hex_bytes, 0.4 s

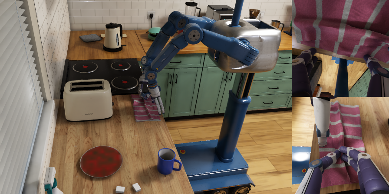R 38 905 1394, -4 79 -61, -96 -19 -19, 0, tips 0 -7 145, 12 6 146, -12 8 147. L 113 912 1305, 23 97 0, -33 8 94, 120, tips 0 69 146, 12 -68 147, -12 -67 147. Camera 931, 3 54 84, 100 -5 0

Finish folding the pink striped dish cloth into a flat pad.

800800800800800800CFF8007CB7FB80082F8038008297FB8008008008008008000D5800800800800800800800800800
